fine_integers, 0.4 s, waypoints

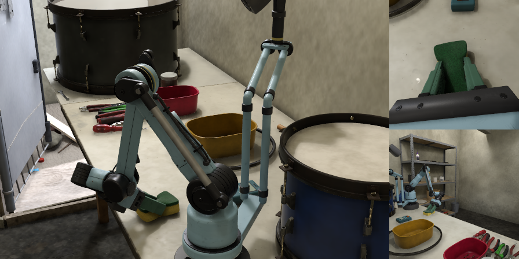R 217 -168 825, -49 -62 -61, -82 57 7, 38. Camera -335 873 1561, 36 -84 -41, -92 -39 -1
21659,-16761,82499,10807,-19860,4389,3806

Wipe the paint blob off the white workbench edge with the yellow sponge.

21461,-17066,82137,10874,-19920,4266,3601
